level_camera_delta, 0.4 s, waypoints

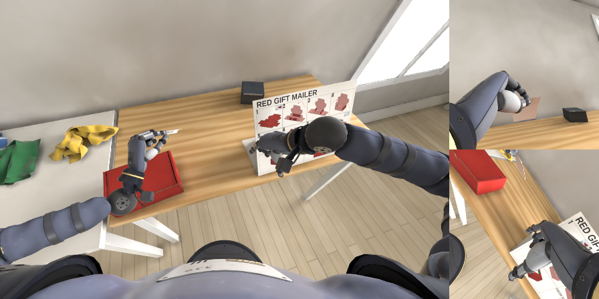R 129 463 277, 5 100 -5, -67 7 74, 72, tips 16 -12 123, 15 106 124, 7 43 74, -10 40 66, -21 39 60. L -197 423 352, 51 28 81, 26 85 -46, 0, tips 16 -42 124, 17 -53 125, 7 -45 65, -10 -42 57, -22 -42 52. Base. Head 0 55. Camera 1430, 0 82 57, 100 0 0

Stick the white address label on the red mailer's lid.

R500500500500500500499t500500500i500499501m499501500r500500500l500500500 L500500500t502495498i500505499m500500500r500500499l501500500 B471497603 E500500
